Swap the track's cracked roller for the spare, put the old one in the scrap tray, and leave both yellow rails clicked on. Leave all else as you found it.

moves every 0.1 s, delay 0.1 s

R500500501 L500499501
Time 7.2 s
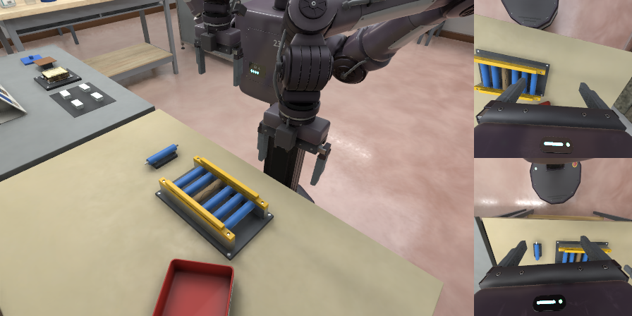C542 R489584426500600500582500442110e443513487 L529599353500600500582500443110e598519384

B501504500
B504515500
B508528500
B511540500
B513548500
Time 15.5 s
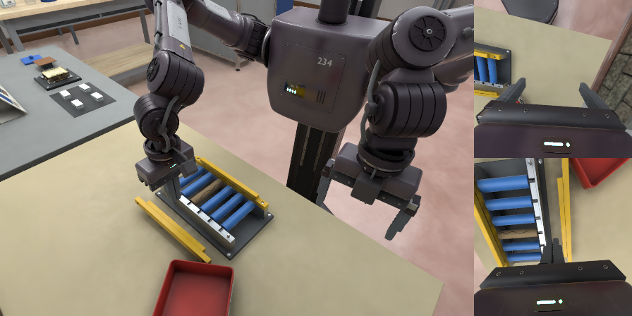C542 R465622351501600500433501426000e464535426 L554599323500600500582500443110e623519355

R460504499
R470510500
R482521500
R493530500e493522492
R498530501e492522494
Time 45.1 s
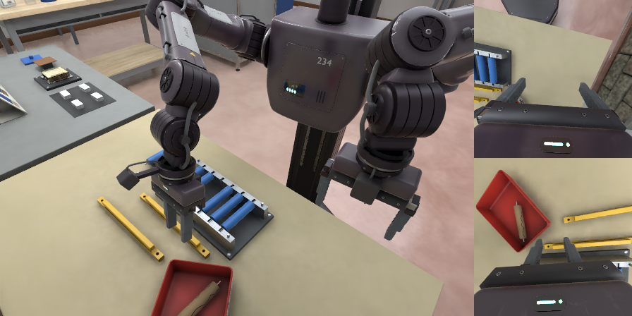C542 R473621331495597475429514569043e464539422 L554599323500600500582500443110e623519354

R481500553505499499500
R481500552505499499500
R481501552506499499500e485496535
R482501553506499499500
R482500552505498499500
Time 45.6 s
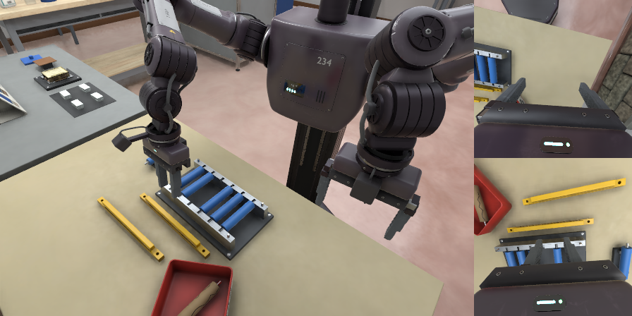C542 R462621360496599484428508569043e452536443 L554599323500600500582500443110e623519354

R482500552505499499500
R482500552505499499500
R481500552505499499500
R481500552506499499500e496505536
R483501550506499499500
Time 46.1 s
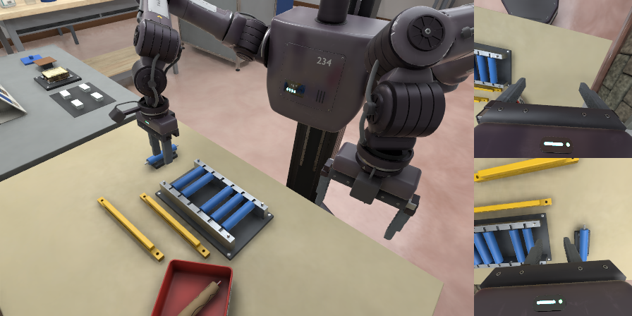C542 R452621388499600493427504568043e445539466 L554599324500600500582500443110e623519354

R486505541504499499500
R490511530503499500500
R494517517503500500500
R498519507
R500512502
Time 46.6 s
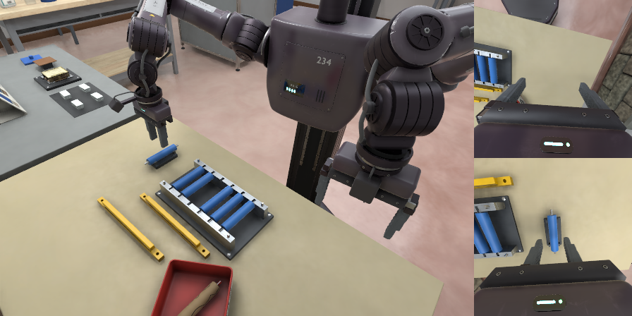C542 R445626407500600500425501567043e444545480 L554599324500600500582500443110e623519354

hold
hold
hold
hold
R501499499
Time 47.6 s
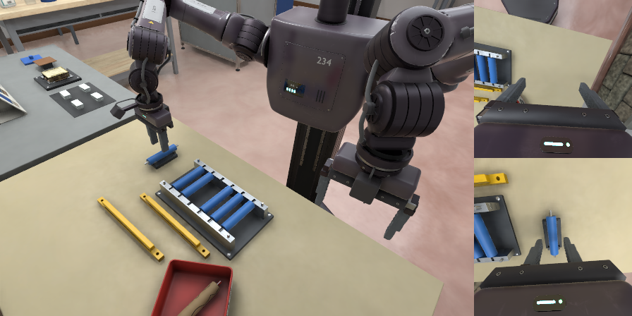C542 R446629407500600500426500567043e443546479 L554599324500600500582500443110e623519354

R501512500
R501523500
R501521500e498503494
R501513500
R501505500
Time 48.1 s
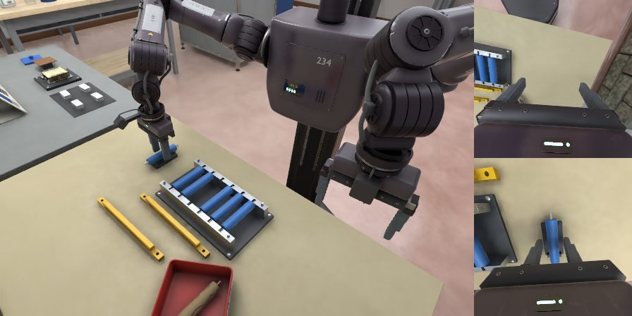C542 R445637407501600500426500567043e442547478 L554599323500600500582500443110e623519354

R501501501
hold
R501499501500500500460
R501499501500500500460
R501499501500500500460
hold
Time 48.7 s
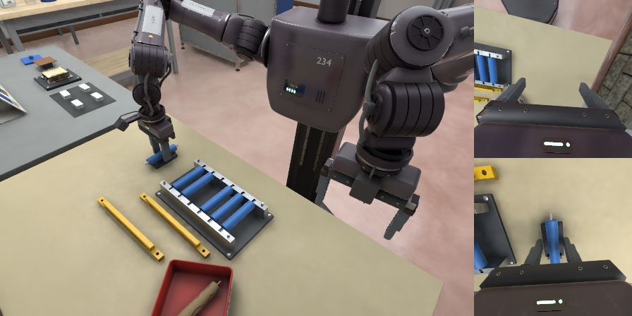C542 R446638407501600500426500567034e442548477 L554599324500600500582500443110e623519354

R501499501500500500473
hold
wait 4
R501492500
R501484500
R501475500
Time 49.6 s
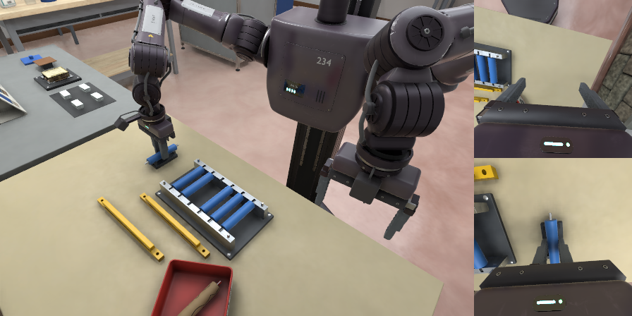C542 R446637407501600500426500567021e442547478 L554599324500600500582500443110e623519354

R502469500
R506471495
R512477489
R520487479e505483476
R528494471e505483466
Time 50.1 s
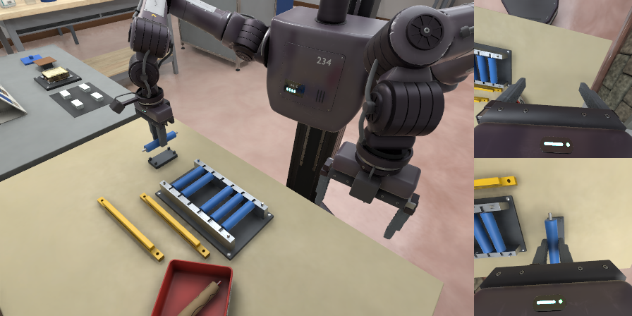C542 R448623404501600500426500567021e444543477 L554599324500600500582500443110e623519354

R534498466e505487462
R535499464499500500500e508490458
R535499464e511491457
R535499464
R535499464
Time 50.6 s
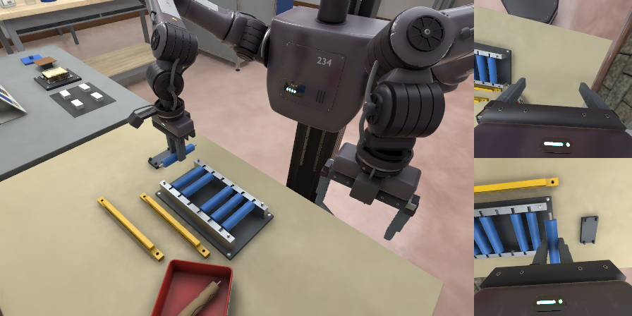C542 R465622386500600500426500567021e449535456 L554599323500600500582500443110e623519354

R534500465
R530503470
R523507478
R513514487
R506519494e504507486
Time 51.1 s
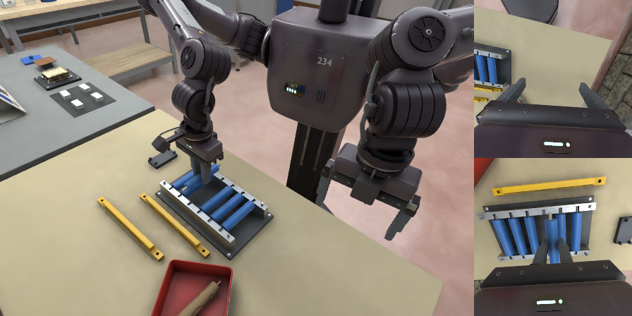C542 R482624368500600500426500567021e456535436 L554599323500600500582500443110e623519354

R502516499
R500510501
R500504502
hold
hold
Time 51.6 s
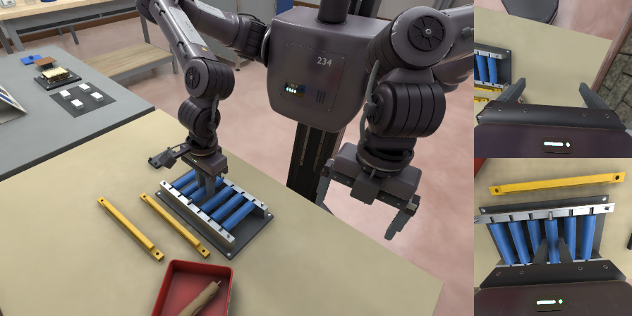C542 R484631366500600500426500567021e457537432 L554599323500600500582500443110e623519354

R500499501
hold
hold
hold
R499500502
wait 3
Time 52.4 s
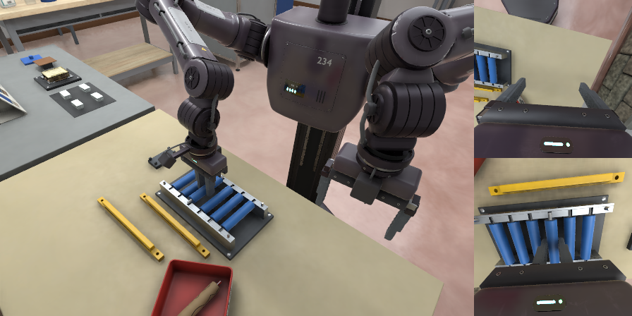C542 R483631366500600500426500567021e457538432 L554599323500600500582500443110e623519354

hold
R500499501501500499500
R500500501
R500503501
R500504501
R500504501
R500504501
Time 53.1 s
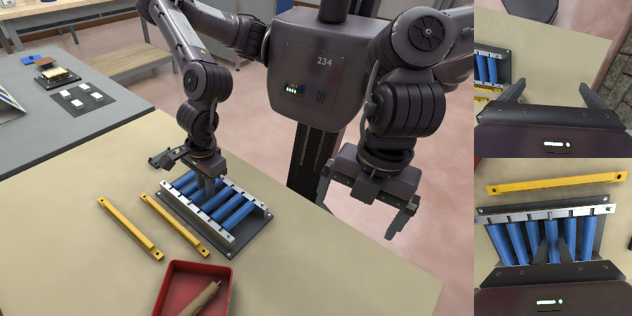C542 R483632366501600501426500567021e457538432 L554599323500600500582500443110e623519354

R500505501
R500503501
R500501501
hold
hold
R500501502500500500514
R500501502500500500506
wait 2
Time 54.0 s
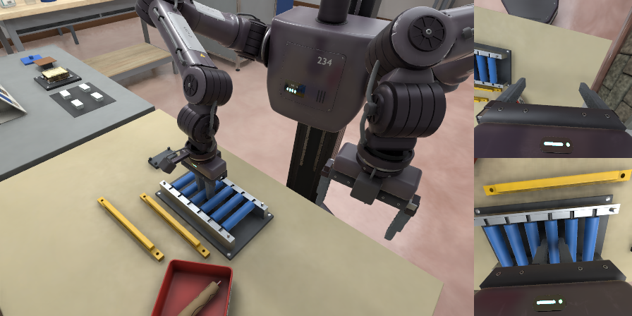C542 R483634366501600501426500567021e456539431 L554599323500600500582500443110e623519354

hold
hold
R500499501
hold
R500493501
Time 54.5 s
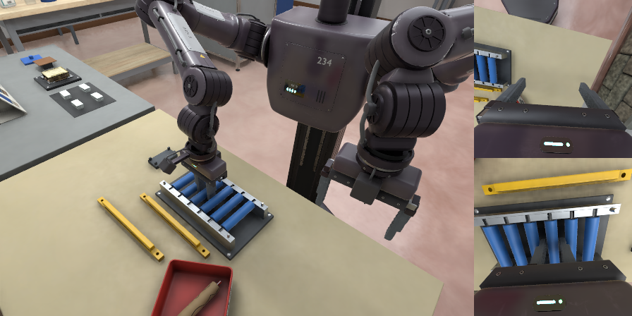C542 R483634366501600501426500567027e456539431 L554599323500600500582500443110e623519354

R500483501
R500478501500497500505
R500479502500491500500
R499484500499486500500
R497489498500483500500
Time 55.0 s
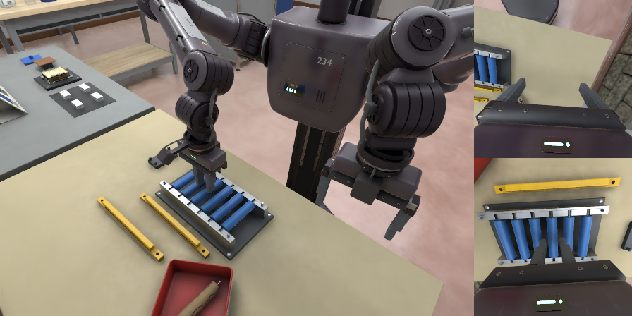C542 R483626366501600501422500562027e457536433 L554599323500600500582500443110e623519354

R494493495500482500500
R492497494500482500500
R491499494499482500500
R491500494499482500500e507496495
R491500494500482500500
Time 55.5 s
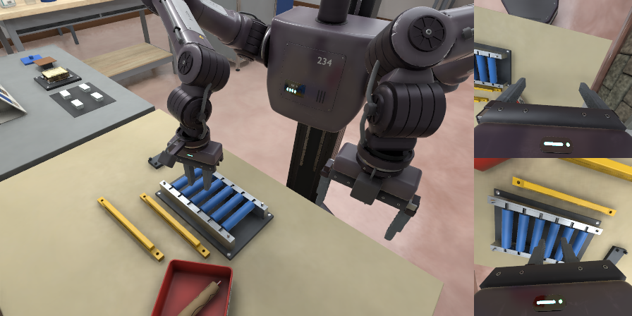C542 R480623363501600500405501532032e459533433 L554599323500600500582500443110e623519354

R491499493500482500500
R491499493499483500500
R491499493499483500500
R491500494500482500500
R492499494500482500500
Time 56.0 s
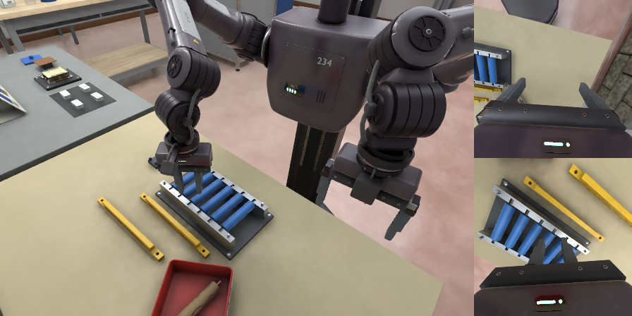C542 R475623359501600500400501499032e463531431 L554599323500600500582500443110e623519354

R492499494499482500500
R491499494499482501500e502504493
R491500493500483501500e502506491
R491500493500483500500e503505491
R491500494500482500500e502506492
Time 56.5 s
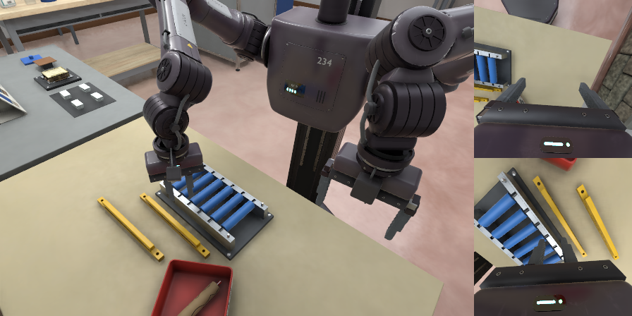C542 R470623354500600500406500465032e465531427 L554599323500600500582500443110e623519354

R492500494499482500500e502506492
R492499494499482500500e503505492
R491499494500482500500e503506491
R492501495500485500500e502507491
R494505496500488500500e502507492
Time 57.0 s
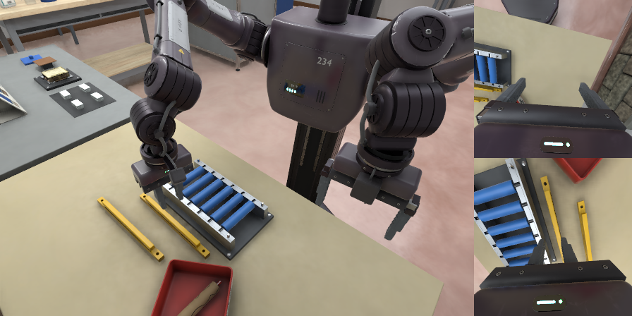C542 R465623350500600500424500435032e466534424 L554599323500600500582500443110e623519354

R496510498500492500500
R498516500499496500500
R500515501
hold
R500501501e500506496
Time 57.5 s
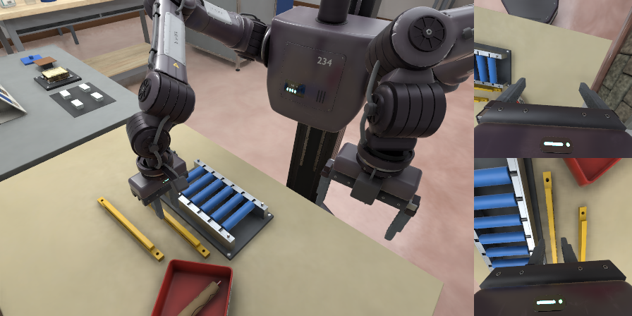C542 R463630348501600500433500426032e465537422 L554599323500600500582500443110e623519354

Re500505496
hold
hold
R501512502
R502523502e496516493
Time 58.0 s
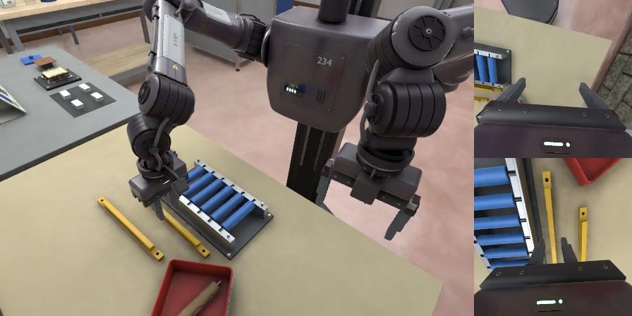C542 R463630348500600500433500426032e464538422 L554599323500600500582500443110e623519354

R501521502e495519493
R500513501e496515495
Re499508496
R500501502
hold
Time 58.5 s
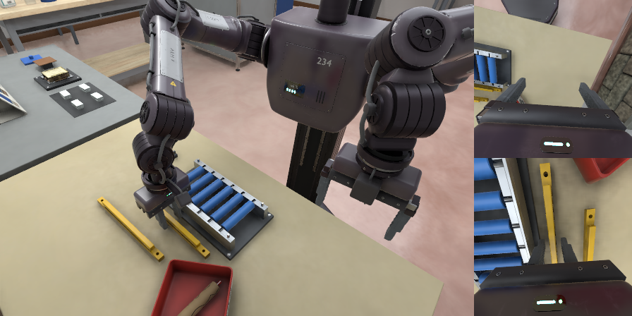C542 R463639348501600500433500426032e462545421 L554599323500600500582500443110e623519355

R501499501500500500468
hold
hold
hold
hold
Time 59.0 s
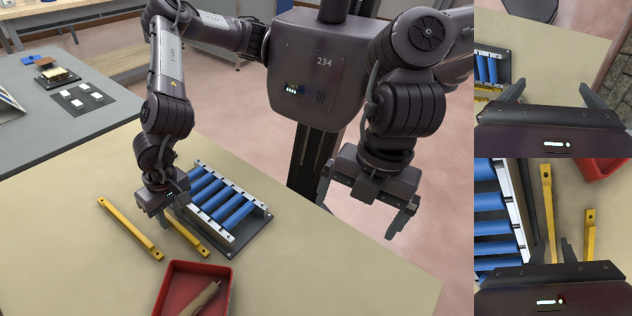C542 R464639348500600500433500426032e462545421 L554599323500600500582500443110e623519355

hold
hold
hold
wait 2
R500488502
R500476502
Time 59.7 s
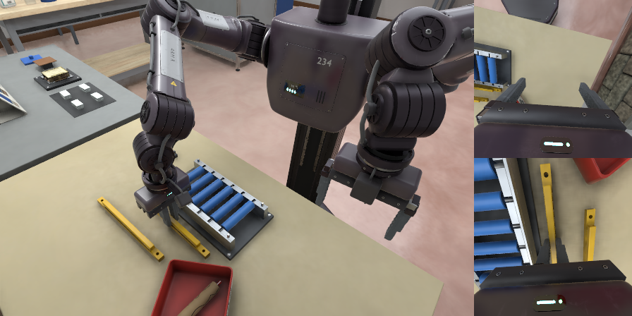C542 R464638348501600500433500426011e462545421 L554599323500600500582500443110e623519355

R501467502
R503465504
R510473509
R518485515
R528493523
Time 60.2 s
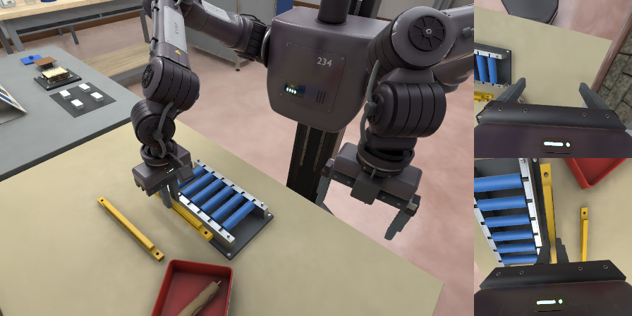C542 R467623351500600499433500426011e463537425 L554599323500600500582500443110e623519355

R535497529
R538499531
R539499531
R539500530e498496507
R536500528e504489506
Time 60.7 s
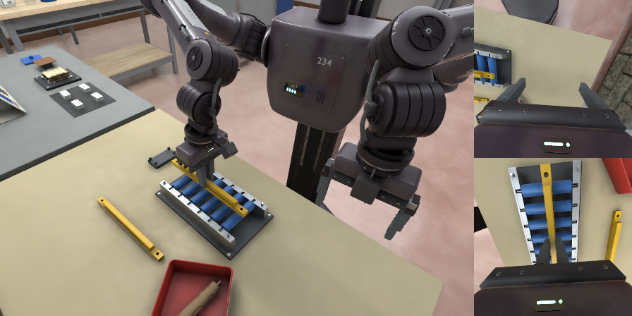C542 R486622366500600499433499426011e459534433 L554599323500600500582500443110e623519355

R527502521e505491503
R517504514
R508504507
R502503503
hold
